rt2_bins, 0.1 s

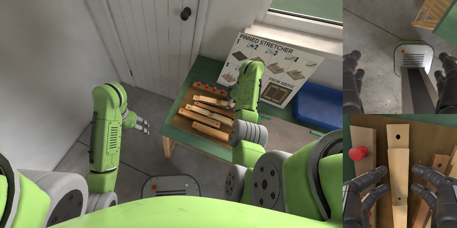R 536 -367 40, -1 0 -100, -95 31 1, 41, tips 18 -28 147, 18 28 147, -18 28 147, -18 -28 147. L 352 164 146, 0 0 -100, 0 -100 0, 126, tips 18 74 147, 18 -74 147, -18 -74 147, -18 74 147. Base. Camera 98 -4 743, 48 -2 -88, -5 -100 0

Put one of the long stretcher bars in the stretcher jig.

0 128 128 125 128 128 128 172 128 128 128 128 128 128 128 128 128 128 128 128 128 128 128 128 128 128 0 128 128 128 128 128 128 128 128 128 128 128 128 128 128 128
